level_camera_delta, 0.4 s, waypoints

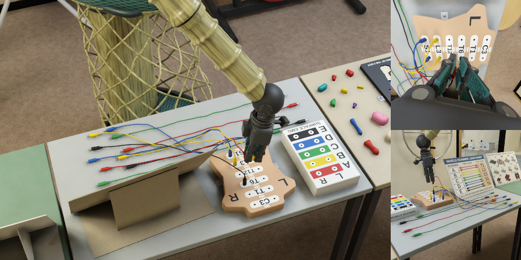R 139 1314 1080, -12 99 0, 3 1 -100, 11. Camera 1464, -2 74 67, 100 2 0

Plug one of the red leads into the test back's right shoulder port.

R512550442499506527489
